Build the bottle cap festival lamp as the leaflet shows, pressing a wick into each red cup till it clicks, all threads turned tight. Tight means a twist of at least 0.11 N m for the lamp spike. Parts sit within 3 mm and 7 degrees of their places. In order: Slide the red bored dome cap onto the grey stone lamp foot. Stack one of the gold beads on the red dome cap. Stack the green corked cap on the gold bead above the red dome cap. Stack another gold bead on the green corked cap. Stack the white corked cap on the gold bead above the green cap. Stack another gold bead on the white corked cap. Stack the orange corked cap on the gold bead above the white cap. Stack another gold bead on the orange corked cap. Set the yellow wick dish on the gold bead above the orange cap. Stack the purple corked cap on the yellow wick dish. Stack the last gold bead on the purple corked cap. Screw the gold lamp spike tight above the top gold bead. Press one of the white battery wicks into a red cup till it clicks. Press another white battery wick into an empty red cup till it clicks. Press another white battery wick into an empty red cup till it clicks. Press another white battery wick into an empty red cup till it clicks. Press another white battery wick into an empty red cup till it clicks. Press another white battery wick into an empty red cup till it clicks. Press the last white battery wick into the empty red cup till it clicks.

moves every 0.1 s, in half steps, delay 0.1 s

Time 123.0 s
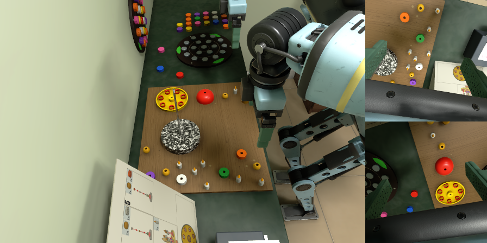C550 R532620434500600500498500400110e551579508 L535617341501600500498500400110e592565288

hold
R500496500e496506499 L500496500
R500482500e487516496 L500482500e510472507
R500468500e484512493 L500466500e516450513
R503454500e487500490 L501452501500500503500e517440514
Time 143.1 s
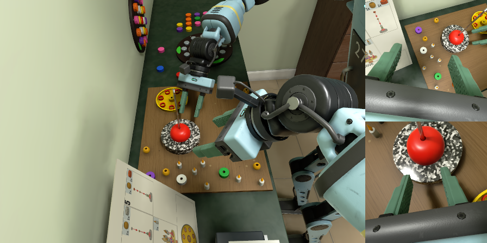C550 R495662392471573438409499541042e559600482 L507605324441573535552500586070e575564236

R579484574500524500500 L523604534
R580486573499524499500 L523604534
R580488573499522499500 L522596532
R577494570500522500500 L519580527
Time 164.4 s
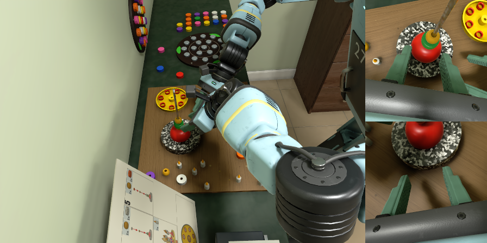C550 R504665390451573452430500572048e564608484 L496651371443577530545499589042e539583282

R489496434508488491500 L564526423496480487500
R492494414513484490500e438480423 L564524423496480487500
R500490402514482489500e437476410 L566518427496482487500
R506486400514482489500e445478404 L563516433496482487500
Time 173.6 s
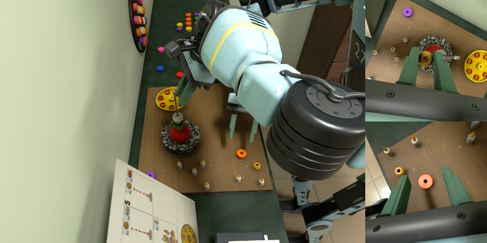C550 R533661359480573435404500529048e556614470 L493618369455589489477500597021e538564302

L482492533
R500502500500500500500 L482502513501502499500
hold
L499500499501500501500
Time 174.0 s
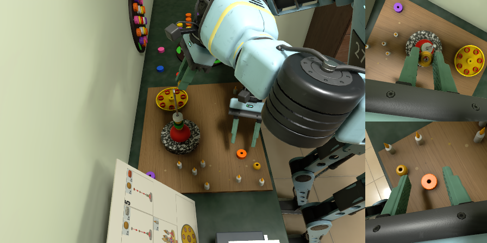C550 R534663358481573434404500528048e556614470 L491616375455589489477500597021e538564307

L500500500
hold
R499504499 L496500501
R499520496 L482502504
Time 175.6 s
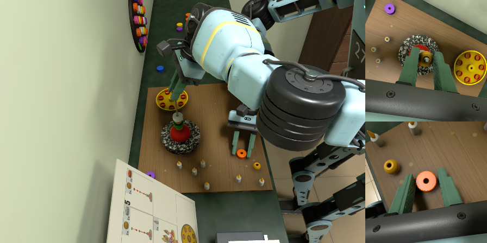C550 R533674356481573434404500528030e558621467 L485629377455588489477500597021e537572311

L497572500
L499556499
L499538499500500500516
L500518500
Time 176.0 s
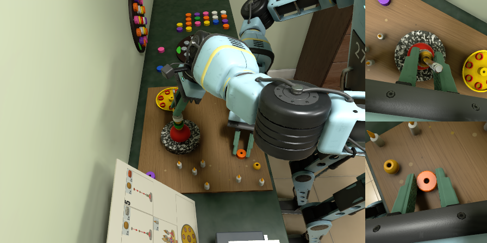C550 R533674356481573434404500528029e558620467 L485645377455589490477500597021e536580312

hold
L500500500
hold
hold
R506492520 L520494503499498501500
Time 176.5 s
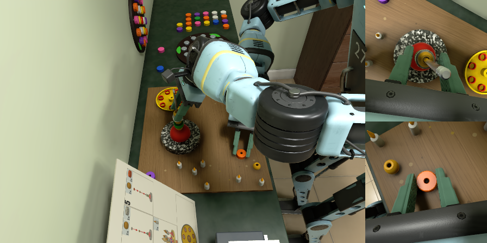C550 R533674356481573434404500528029e558620467 L485646377455589489477500597037e536581312

R513484547500502500500 L541488504499494501505
R518472573500508500500 L565488499497488506500
R519466589499514499500 L582494488497482509500
R517458597500516500500e555464587 L592504472497480509500e498488484
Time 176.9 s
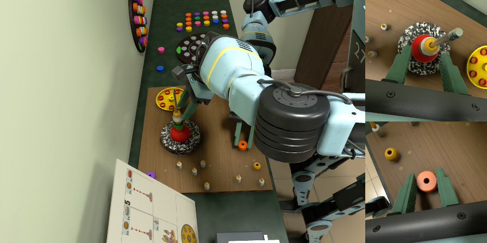C550 R536671365479573435405500530029e562618476 L493645377454588486473500596042e536579311

R508452597500516500500e556450583 L590514459496480510500
R494446589500516500500e550444572 L587522451496480510500
R480438575500516500500 L586526447496478507500
R461428546501516499500 L586530444496478507500
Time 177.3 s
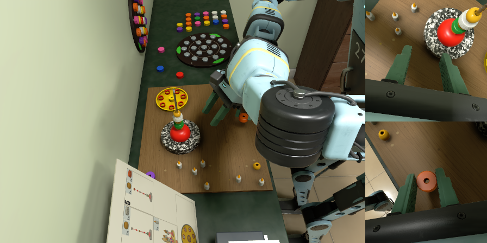C550 R537661385471572437409500542029e574608493 L512647369449583478459500591042e536578308

R444416515500516500500 L584528445494478509500e500506503
R435416489500516500500 L584528445494480509500e502480521
R432418473500516500500 L583530447493480507500e502476533
R430422460500516500500 L576538448493478507500e505486541
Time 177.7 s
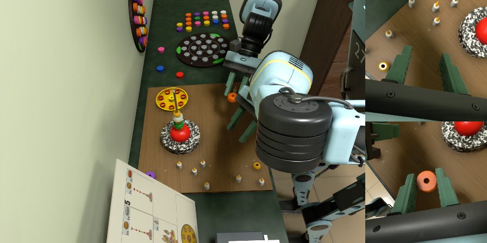C550 R527644391464573441415500552029e572599495 L530653357449579467446499584042e536579308

R430426454500516500500 L563544453493478507500e503510537
R430426451500516500500 L542542466494482506500e503528525
R430430454500516500500 L521540479494486503500e502536516
R427430457499516501500 L506522491
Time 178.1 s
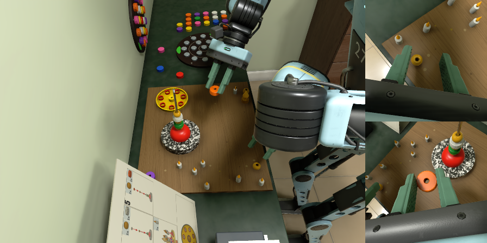C550 R512628381458573446421501562029e559594484 L544661348450575456434500575042e537580315

R429442461500516500500
R440458472500514500500
R455474484500510500500
R474488495499506501500 L500500500
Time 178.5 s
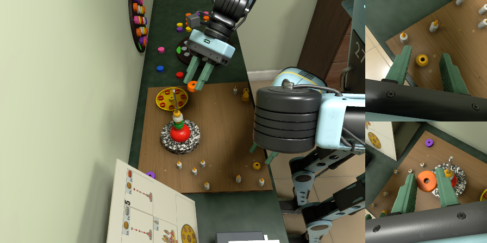C550 R496615373452573452429501571029e549587470 L544664347451574454432500573042e537583316

hold
R500500500
hold
hold
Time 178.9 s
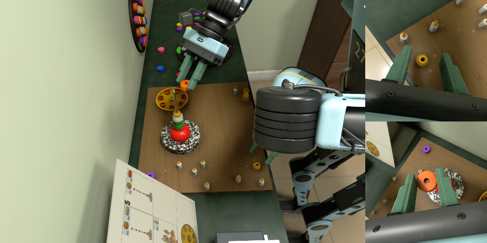C550 R494614372451573452431501572029e548587470 L544664347451574454432500573042e537583316

hold
R486504506e499494501 L497520497500498500500
R470506510 L496540493
R463504512501500499500 L494546492
R466500512 L493540496
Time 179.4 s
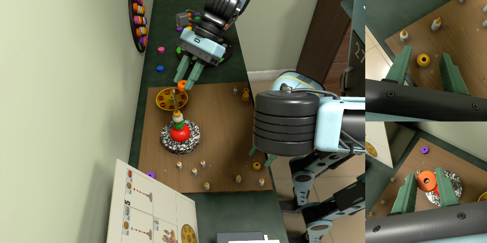C550 R491615373451573452431501572029e548586470 L544668346452574453431501572042e537586316

R475504509 L497530497
R483508506 L499518499
R492510503 L499508499
R499512501 L500504500
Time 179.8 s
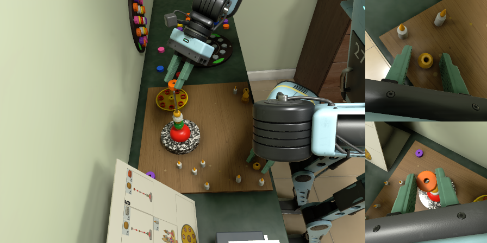C550 R485615375451573452431501572029e548587469 L543675345451574453431501572042e537590316

R500516500
R500522500 L500500500499500499460
R500538500 L500500500499500499460
R500556500 L500500500500500500460
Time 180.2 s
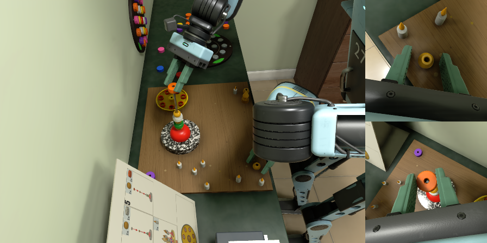C550 R485620375451573452431501572029e548590469 L543675345452574453431501572034e537590316

R500576500 L500500500500500500473
R500584503
R501572501e508532500
R501550501501500501515e506518500
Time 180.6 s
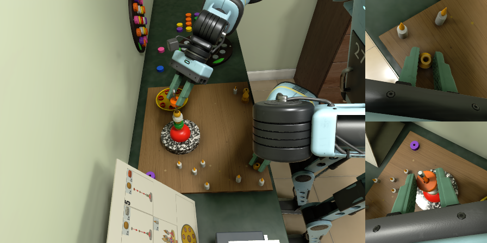C550 R485634375451573452431501572029e549597469 L543675345452574453431501572021e537590316

R501526501
R500510500500500500500
R499498499
hold
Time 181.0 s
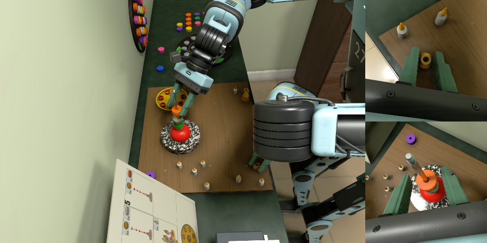C550 R485641375451573453431500572044e550599469 L543675345452574453431501572021e537590316

hold
R511494514 L497480503500502500500
R524490532500500500494 L493456504500506500500
R528490555 L483432512501514501500
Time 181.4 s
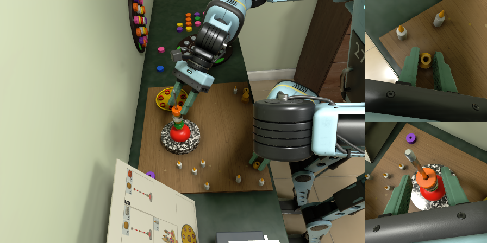C550 R487640377451573452431500572044e551599470 L542672345451574453432501573021e537589316

R523500573 L471420519500522500500
R504514582 L456416527499526501500e500418489
R483528586 L447418532499528501500
R471538587e533498538 L438422538500528500500
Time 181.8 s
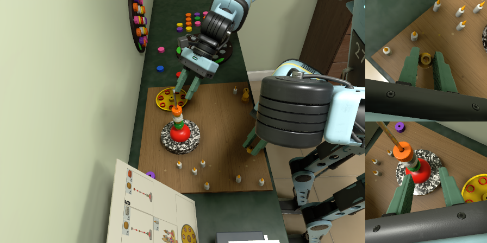C550 R489641393451573452431500572038e558599482 L535656350444574462445501583021e537575313

R467540585e529496531 L434426539500526500500
R467540582 L434428539500526500500
R467542582 L434428539500526500500
R468546573 L435426540501528501500
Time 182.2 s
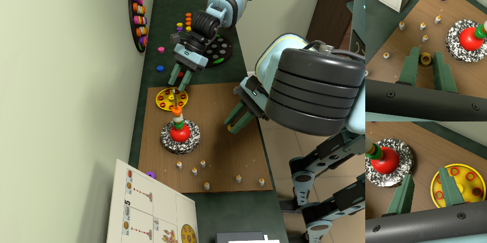C550 R481650413451573452431500572038e566599490 L520638359437574475465501594021e539558308

R472552560 L435426540501528501500
R482550536 L433428540500528500500
R489540514 L431432539500526500500
R494522503500500500500 L431440539500526500500
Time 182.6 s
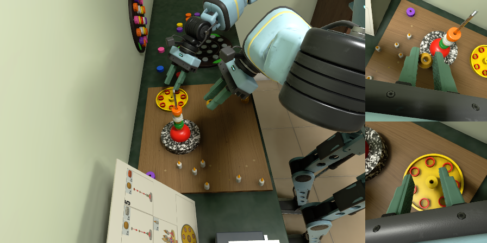C550 R477660421451573452431500572038e567602490 L507624367434574487482501598021e541552304

L431450536500526500500
L442468528499524501500e503494494
L456486519500518503500e500500497
L476496510501510501500e500500497
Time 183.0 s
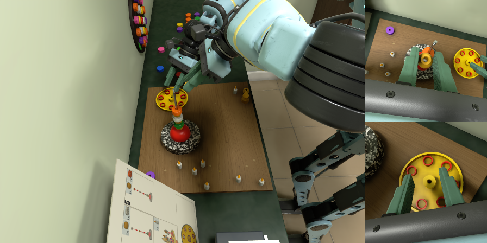C550 R477661422451573452431500572038e567603489 L493615375432574500501501600021e542550302

Le500500497
hold
hold
hold
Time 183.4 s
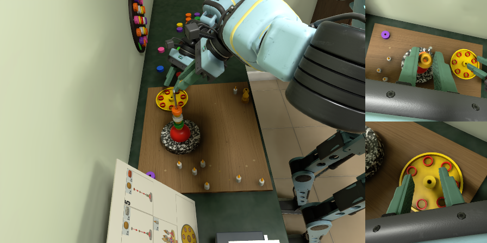C550 R477661422451573452431500572038e567604489 L492615375432574502502500600021e542550302

hold
R497520497 L489504503
R494540494 L479506507
R494550492 L472506509
R494544494 L472502509500502500500
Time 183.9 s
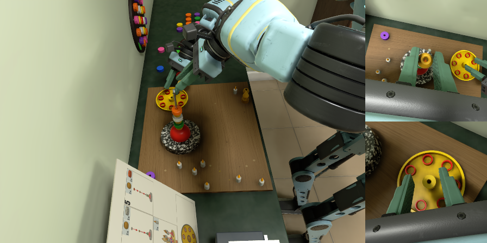C550 R476666421451573452431500572038e566606487 L490616376432574501502500600021e541551303

R497530497 L477502506
R499518499 L486506503500500500500
R499508499 L493510501
L497512503
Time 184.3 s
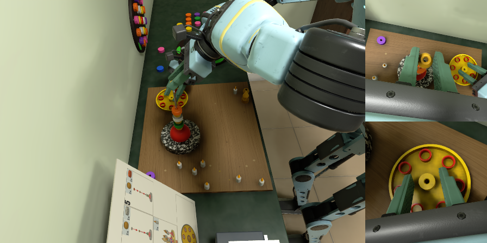C550 R475672420451573452431500572038e565609485 L485617377433574502503500600021e541553305

L500516500
R500500500500500500462 L500522500
L500534500
L500548500
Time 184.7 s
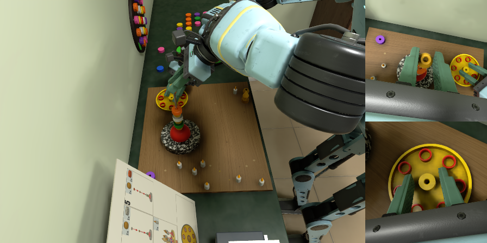C550 R475673420451573452431500572024e565609485 L485621377433574502503501600021e540556306

L500564500
L500570500
L500560500
L500542500500500500516
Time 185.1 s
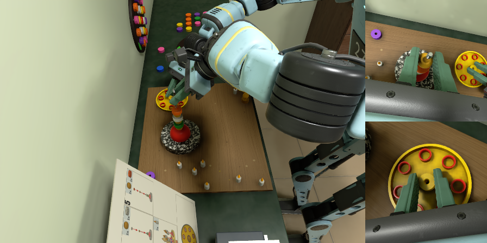C550 R475673420451573452431500572023e565609485 L485633377433574502503500600021e538562307

L500520500
hold
L500500500
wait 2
R500478500 L518494498e503486497
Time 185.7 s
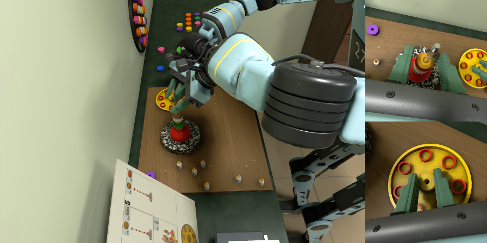C550 R475673420451573452431500572023e565609485 L485638377433574502503500600037e537566308

R500452497500502500500 L537488491e504478490
R501422493500504500500 L545488474e504476473
R503408486499506499500e497454517 L540498456500500500511
R503396477500508500500 L519512432
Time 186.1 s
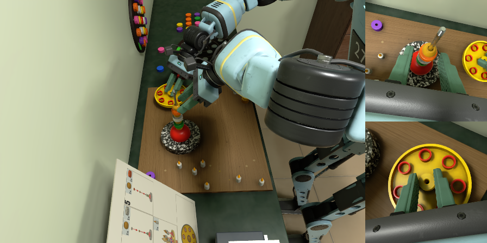C550 R475664419450573453432500573023e565605487 L491637375433574502503500600037e538562305

R502392472500506500500 L492520417
R504400467500506500500 L469532411
R501396465500506500500 L451532419
R502396463500506500500 L436530431
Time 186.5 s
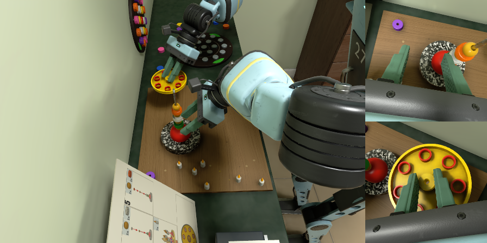C550 R476642414448573455435501576023e564596489 L491640359433574502503500600048e539563291

R505398463499506499500e480454486 L424530443
R508406457500506500500e477454480 L422538454
R509418450500506500500e474460475 L423548461
R509450450500506500500 L439562471
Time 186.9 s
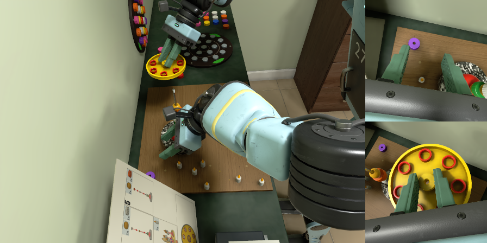C550 R478618404446573458440500580023e558585484 L473649345433574502503500600048e539570284

R508474457 L452568481
R505492474500502500500 L470560493e494562509
R501496493 L484546499e499552501
L496526499e500526500
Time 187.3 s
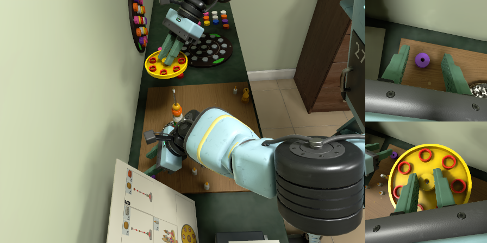C550 R479613397445573460442500581023e555583481 L465661341433574502503500600048e538580286

hold
hold
hold
hold
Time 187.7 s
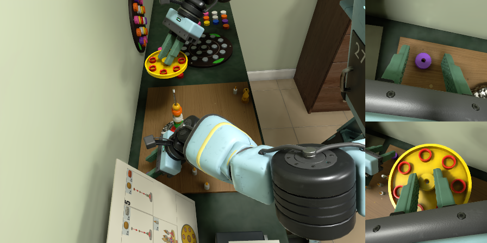C550 R479613397445573460442501581023e555583481 L464664341433574502503500600048e538583286

hold
R505504477 L497520503
R511506455500498500500 L492540503
R516506432 L492548500
R517500422 L492540500
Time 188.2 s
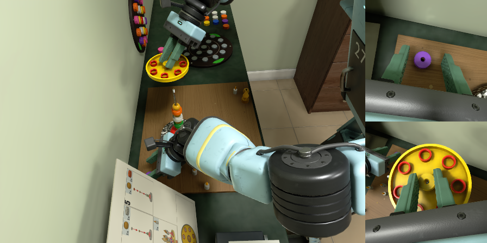C550 R480613393445573459441501581023e553584478 L463668342433574502503500600048e538586288

R517498425 L494530500
R515500442e478494462 L497518500
R509504465e488494478 L499508501
R505508480
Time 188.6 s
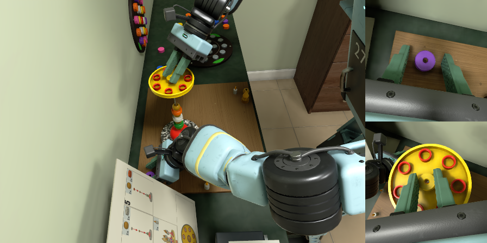C550 R484614377445573459441500581023e547583468 L462675342433574502503500600048e538591290

R501510493 L500500500
R500514497 L499502499500500500460
R500514500 L499500499500500500460
R500520500 L500500500500500500460
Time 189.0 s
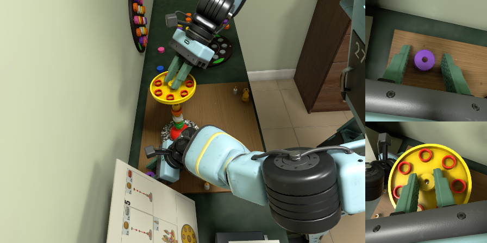C550 R485616375445573459441501581023e547584467 L462676342433574502503500600040e538592290

R500528500
R500540500
R500550500
R500552500
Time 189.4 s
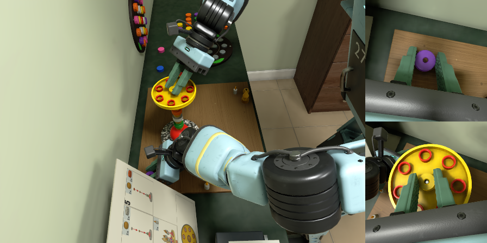C550 R485622375445573459441501581023e547587467 L462676342433574502503500600029e538592290

R500544500
R500530500500500500513
R500516500
hold
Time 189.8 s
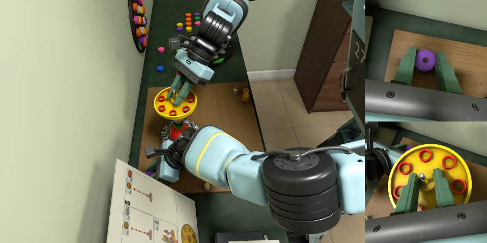C550 R485631375445573459441501581035e548593467 L462676342433574502503500600029e538592290

hold
hold
hold
R514486511 L503474500
R530474524500500500506 L504446499
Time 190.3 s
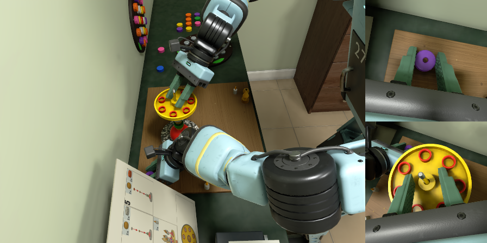C550 R485631375445573459441501581036e548593467 L462675342433574502503500600029e538592290

R553474543e527482552 L507418501
R571488556e540486567 L511406506501502499500
R579508566504498496500 L511394508501510499500
R580530567507498490500 L513394513500518500500e512422470
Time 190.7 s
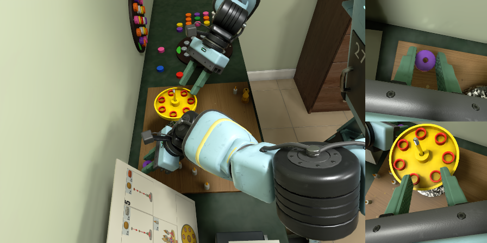C550 R497627385445573459441500581042e553590478 L464657342433574503504499600029e538581285

R580544564511496486500 L517396520500522500500
R580548564514494483500 L524400529500524500500
R580550567514494480500 L533410549501526499500
R580552567514494480500 L538424565501526499500
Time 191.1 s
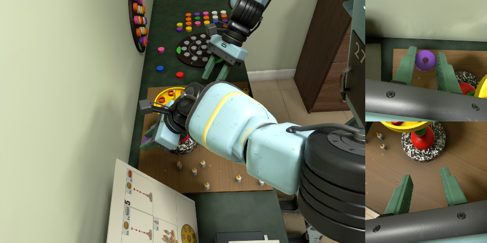C550 R514636399454581464438500579042e564591490 L468635347434574515521499598029e541565279

R579550566515494481500e550494540 L532436582500526500500
R579550566515494481500 L524442593500526500500
R577550567517494480500 L517450595500526500500
R576552566517494480500 L514456589500524500500e496478550
